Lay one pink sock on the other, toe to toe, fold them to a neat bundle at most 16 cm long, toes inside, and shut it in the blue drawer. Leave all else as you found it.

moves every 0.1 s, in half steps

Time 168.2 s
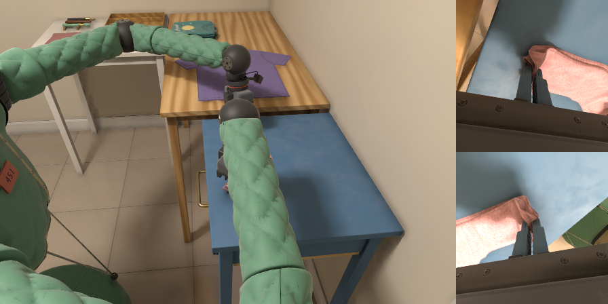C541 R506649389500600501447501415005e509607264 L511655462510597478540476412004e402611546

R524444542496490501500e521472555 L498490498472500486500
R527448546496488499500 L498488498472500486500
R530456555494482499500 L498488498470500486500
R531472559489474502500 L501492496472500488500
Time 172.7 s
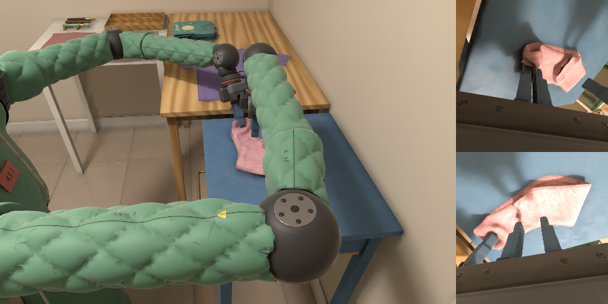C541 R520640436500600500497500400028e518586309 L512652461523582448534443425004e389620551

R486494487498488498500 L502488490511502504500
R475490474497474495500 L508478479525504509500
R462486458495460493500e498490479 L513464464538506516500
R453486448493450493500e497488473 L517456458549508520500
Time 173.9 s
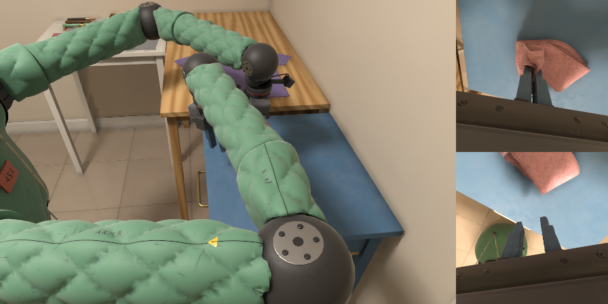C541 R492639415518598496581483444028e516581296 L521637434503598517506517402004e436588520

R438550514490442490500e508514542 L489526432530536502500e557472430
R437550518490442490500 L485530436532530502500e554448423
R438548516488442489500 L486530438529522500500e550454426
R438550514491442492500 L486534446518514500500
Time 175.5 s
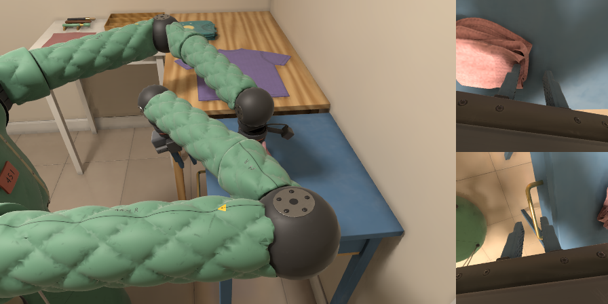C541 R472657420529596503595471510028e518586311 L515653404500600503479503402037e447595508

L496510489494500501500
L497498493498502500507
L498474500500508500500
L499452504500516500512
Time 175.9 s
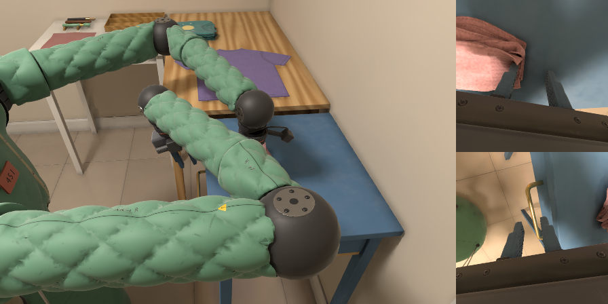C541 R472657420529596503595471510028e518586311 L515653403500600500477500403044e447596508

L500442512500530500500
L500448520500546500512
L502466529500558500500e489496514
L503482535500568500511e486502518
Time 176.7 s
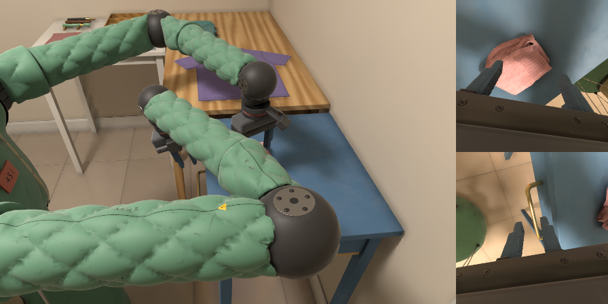C541 R472657420529596503595471510028e518586311 L517642415500600500413500451090e441592515

L505490538500574500500e487506516
L503490535500572500508
L502490531500564498500
L501494525500550498500
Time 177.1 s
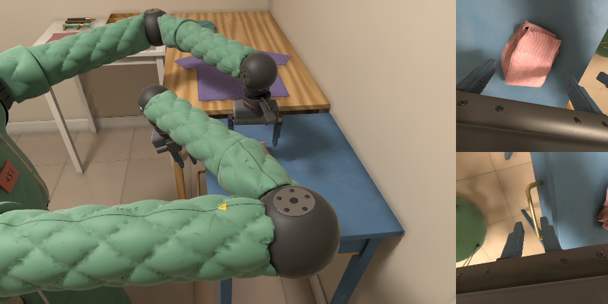C541 R472657420529596503595471510028e518586311 L518640422500600500400500500110e438593519

L501496515500528500500
hold
hold
hold
hold
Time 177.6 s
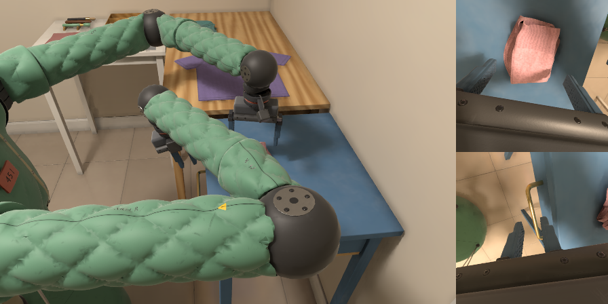C541 R472657420529596503595471510028e518586311 L518640424500600500401500512110e437593520

hold
R498498502 L498498502
hold
hold
hold
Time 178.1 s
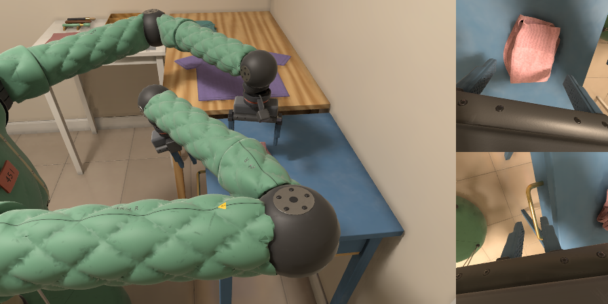C541 R472657420529596503595471510028e518586312 L518640424500600500401500512110e437594520

R504522501 L501522496500492500500
R512548500 L503550495500486500500
R518572502e505548497 L505570497500488500500e505540495
R520574502e502546498 L502568498e506536499
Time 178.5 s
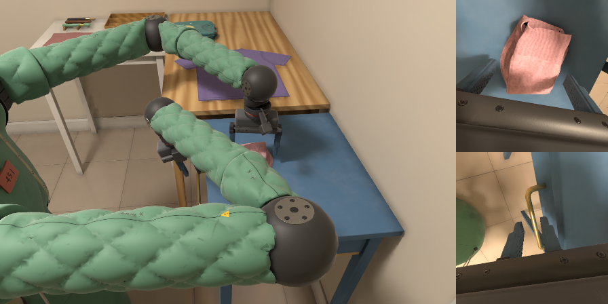C541 R475668420529596503595471510028e519591311 L519651424500600500400500505110e437598520

R516562501 L498552500500498500500
R512548500 L496534499500498500476
R510534500 L496512499
R506528499500500498494 L496502499500500498460
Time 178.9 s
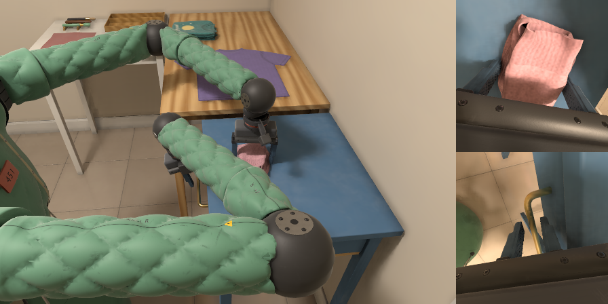C541 R478678420529596503595471510028e519598311 L519658424500600500400500504084e437602520

R504514501 L496498499500502500467
R500504500500500500472 L494498499500500500490
L494498499500500500490
R496498499 L494498499500500500490
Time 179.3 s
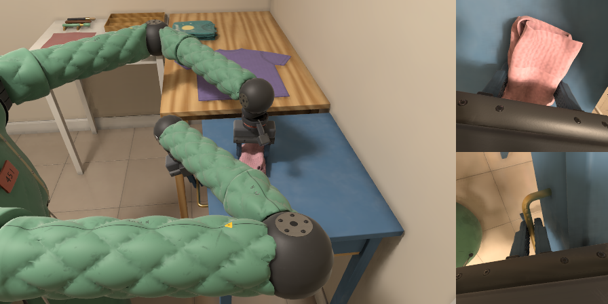C541 R478680421530595503595470510010e519599311 L518658424500600500400500504064e437602520

R492498498 L494498499500500500490
R482498498
R454498495 L494498499500500500490
R426498491e499512533 L494498499500500500490
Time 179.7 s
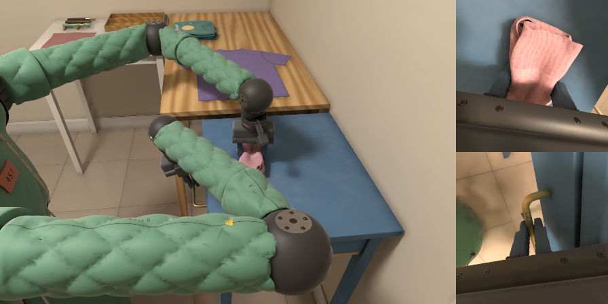C541 R473680420530595503595470510010e519600313 L517658424500600500400500504054e437602521

R400498488e498514549 L494494499500500500490
R388498487e498516559 L496490499500500500490
R382498486e497522567 L496482499500500500490
R382498486e493524574 L494470499500500500490
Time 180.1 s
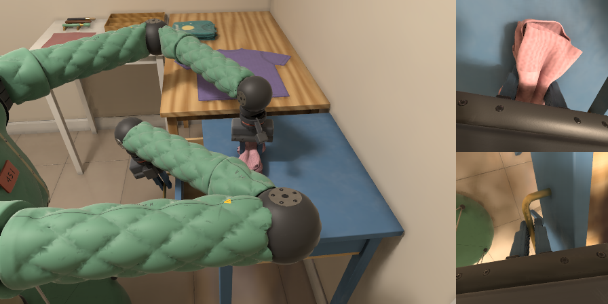C541 R451680418530595503595470510010e519602325 L517656424500600500400500504034e436601521

R384498487e490524580 L490454498500500500490
R392498488 L484440497502500500490
R410498490 L480438496502500500490
R435498491 L481444494e498476502
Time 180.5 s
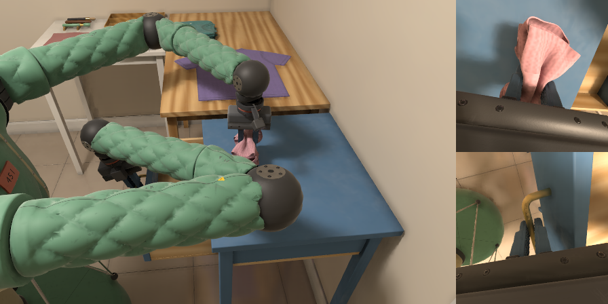C541 R431680416530595503595470510010e516606343 L514644424500600500400500504021e436596521

R456498493 L487466495
R476498495
R488498498 L500498498500500502500
R495498497 L500498498500500502497
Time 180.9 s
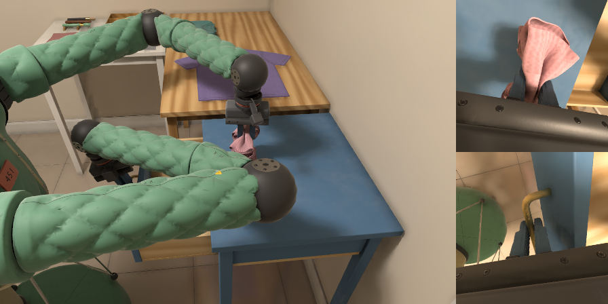C541 R427680415530595503595470510010e514607349 L513642423500600500400500504017e435594522

hold
hold
hold
L478498498
L453502499500496500500
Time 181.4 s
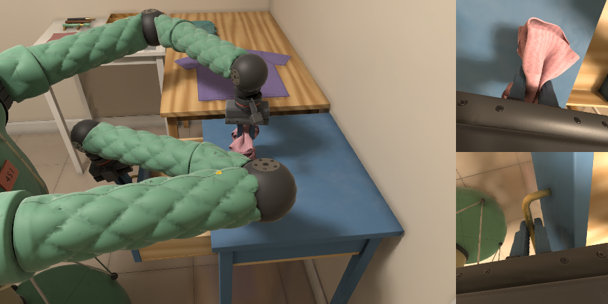C541 R427680415530595503595470510010e514607349 L511642423500600500400500504017e434594522

L422506500500494500500
L404508501500492500500e460508537
L396510499500492500500
L394510501500492500500
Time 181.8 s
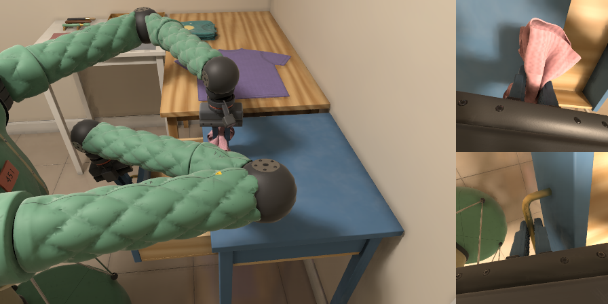C541 R427680415530595503595470510010e514608349 L493644424500600500400500499017e426595530

L394510501500492500500
L392510500500492502500
L396510499500492502500e459510528
L398516500502492502500e459508530
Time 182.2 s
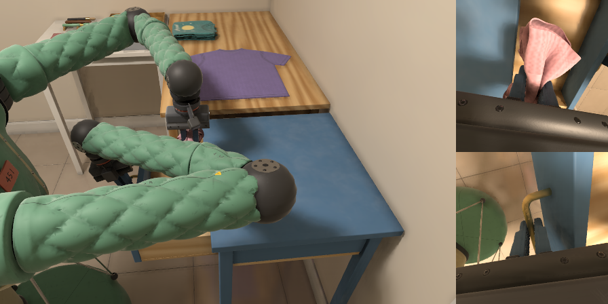C541 R427680415530595503595470510010e514608348 L471647425501600500400501493017e417597537

L420536500502494502500
L447562499500496502500
L478582500
L492596498
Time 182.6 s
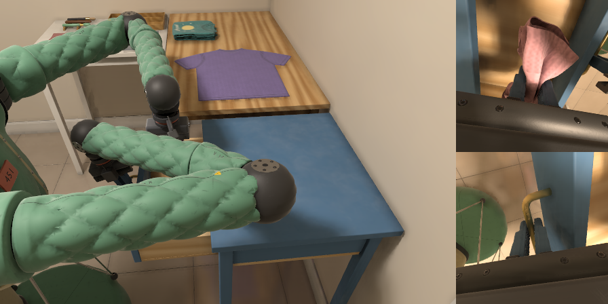C541 R427680415530595503595470510010e514608348 L459659425500600500401500490017e412603541

L499600496e498560500
L499598496e499558496
L498580498e496548497
L498562500e494540499
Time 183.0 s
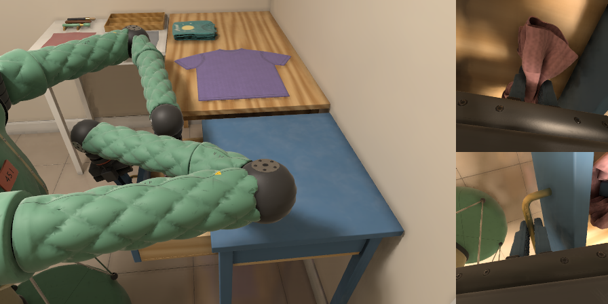C541 R427680415530595503595470510010e514608348 L459679425499600500401499490017e412615540

L498538500e496526497
L498524498500500500525
hold
L500498498500500500540
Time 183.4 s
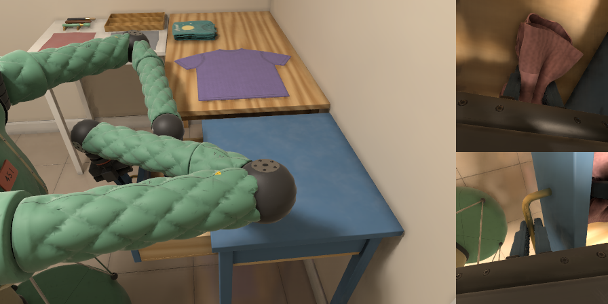C541 R427680415530595503595470510010e514608348 L459685425500600500401500490039e412618540

L498494498500500498531
L498494498500500498538
L498494498
L500492498500500500517
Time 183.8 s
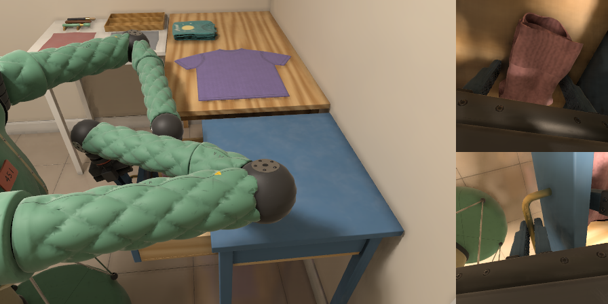C541 R427680415530596503595470510010e514608348 L459685425500600500401500490095e411618540

L500484498
L498476498
L498458498
L498442500
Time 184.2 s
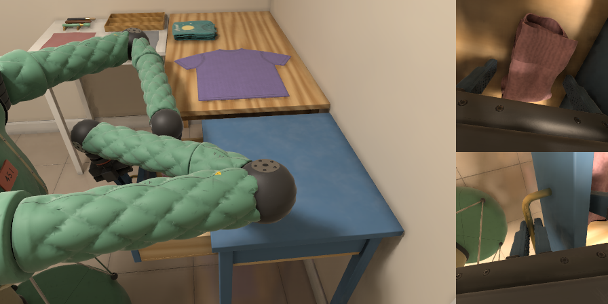C541 R427680415530596503595470510010e514608348 L459680425500600500401500490108e412615540

L500422502
L499412506
L498406510e491450506
L497408514e488446510
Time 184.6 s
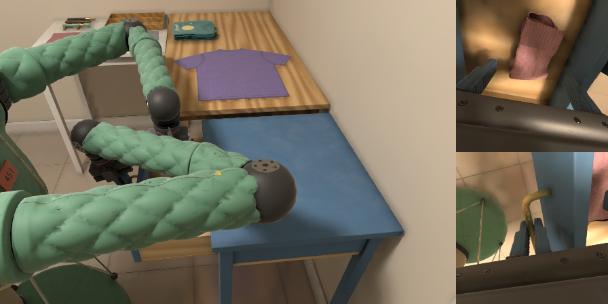C541 R427680415529596503595470510010e514608348 L459663426501600500401500490108e410606542

L498416512
L498434510
L499460506
hold
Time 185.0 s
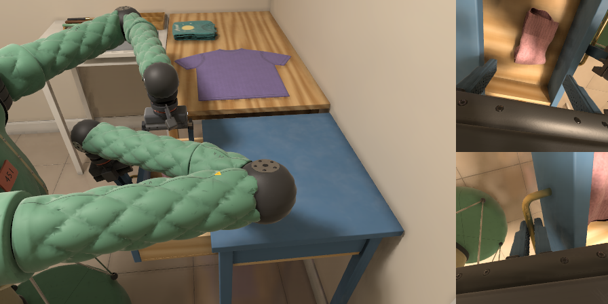C541 R427680415529596503595470510010e514608348 L459649429501600500401500490108e408598543

L498496498
hold
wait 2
L501498496
hold
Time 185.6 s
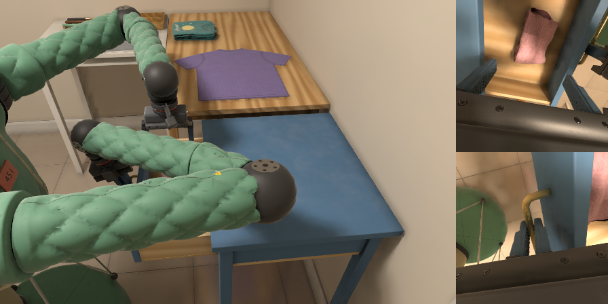C541 R427680415529596503595470510010e514608348 L459649429500600500401500490108e408598543

hold
hold
R520498500 L516492503
R544498503 L537486510
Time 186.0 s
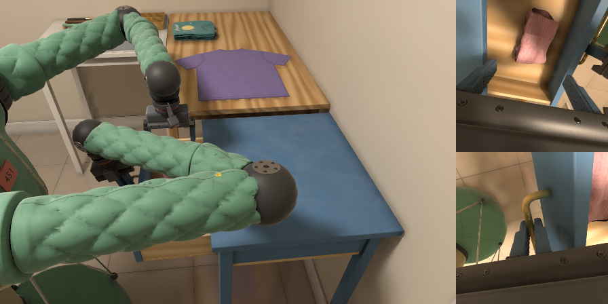C541 R429680416529596503595471511010e515608347 L461649430500600500401500490108e408598543

R576498507 L562478519
R598498510 L580474527
R614498511 L588470530e517486487
R618498512 L586470530
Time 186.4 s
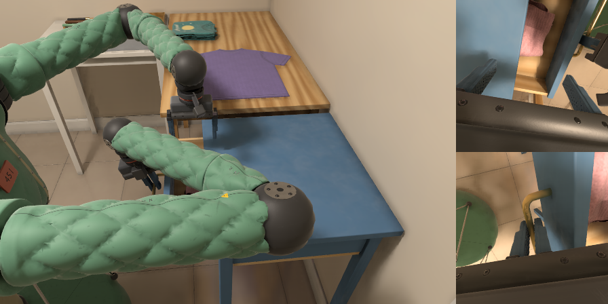C541 R449680418529596503595471511010e518604330 L478644435500600500401500490108e411596541

R618498512e509484414 L585468532
R614498513e505484427 L586470530
R596498511e503488444 L586470530
R570498508 L582472529
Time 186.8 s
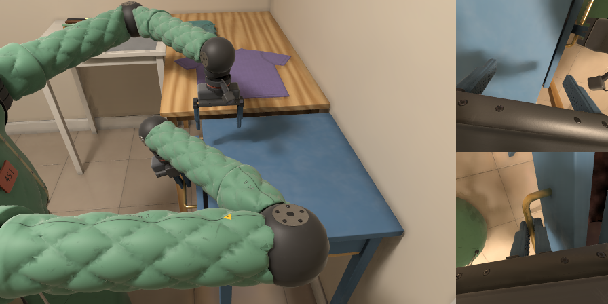C541 R470680420529596503595471511010e519600316 L496638442500600500401500490108e415593538

R552498506 L571472525
R534498505 L548480516
R524498503 L525486507
R514498503 L508494502
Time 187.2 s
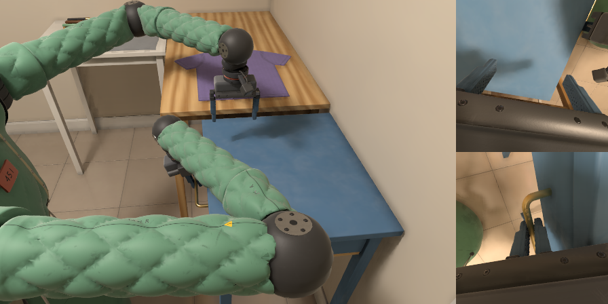C541 R477680420529596503595471511010e519599311 L505635445500600500401500490108e418591536

R508498502
R504498501
R504498501
hold
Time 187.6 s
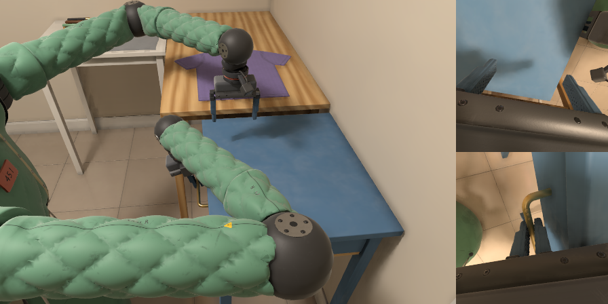C541 R479680421529596503595471511010e519599311 L505635445500600500401500490108e419591536

R502498500
R504498501
R504498501
R506498501
hold
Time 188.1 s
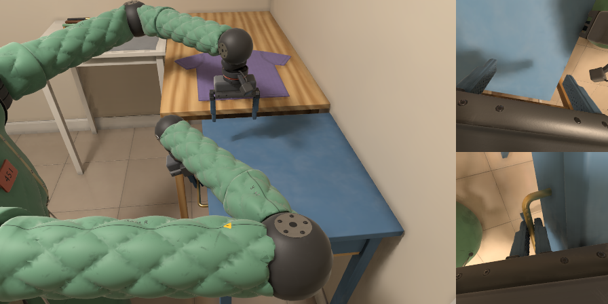C541 R479680421529596502595471511010e519599310 L505635445500600500401500490108e419591536

hold
R504498501502500498514
R502498500502500498518
R498496500
R492492498
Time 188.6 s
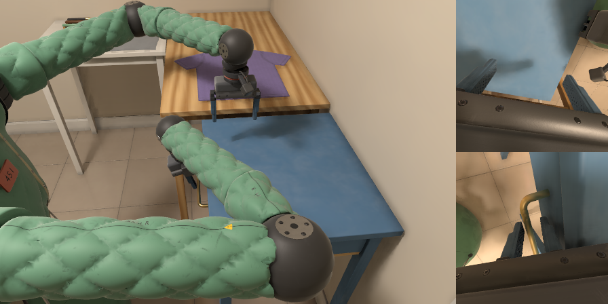C541 R480680421529596503595471510028e519599310 L505635445500600500401500490108e419591536

R490478498
R486462497
R476444497e499472504
R466430495e498460508
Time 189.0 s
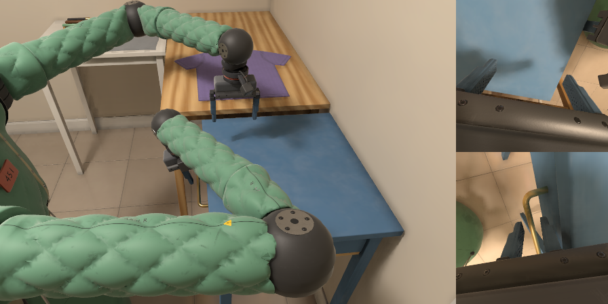C541 R477673421529595504595470510028e519596311 L505635445500600500401500490108e418591536

R452418494e497454514
R442412492
R444422493
R456438495
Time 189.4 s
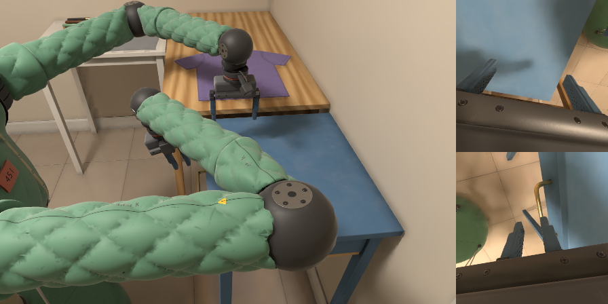C541 R466656419530595504595470510028e518585314 L505635445500600500401500490108e418592536

R474464497
hold
hold
hold
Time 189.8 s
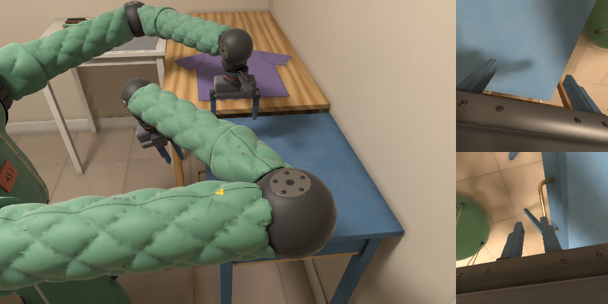C541 R463652419530595503595470510028e518583316 L505635445500600500401500490108e419592536

hold
hold
hold
hold
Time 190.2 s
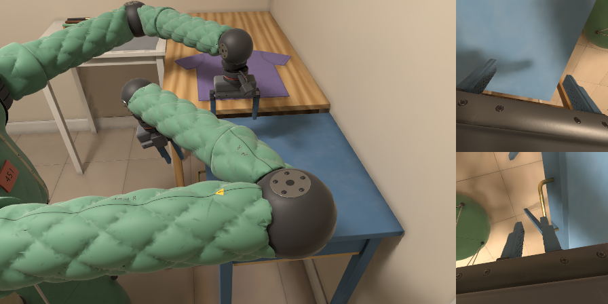C541 R463652419530595503595470510028e518583316 L505635445500600500401500490108e419592536

hold
hold
hold
hold
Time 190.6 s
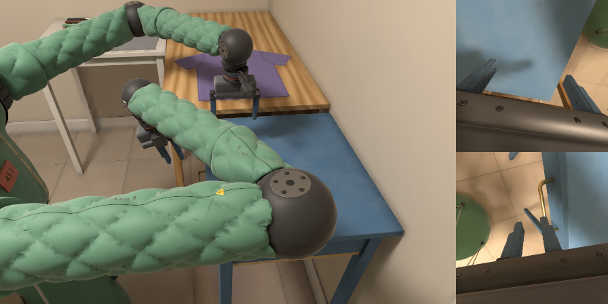C541 R463652419530595503595470510028e518583316 L505635445500600500401500490108e419592536

done
